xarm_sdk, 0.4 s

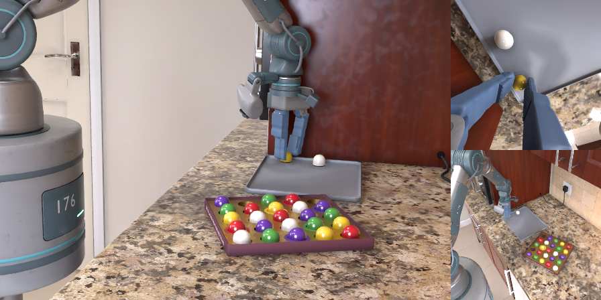R 478 405 25, -1 -1 -100, -62 -78 1, 23. Camera 727 -976 361, -26 94 -23, 96 27 2
arm.set_servo_cartesian([477.9, 405.2, 24.9, 179.4, 0.1, -38.6])
arm.set_gripper_position(218)

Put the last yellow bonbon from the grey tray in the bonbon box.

arm.set_servo_cartesian([477.7, 404.8, 37.5, 179.4, 0.1, -38.6])
arm.set_gripper_position(214)
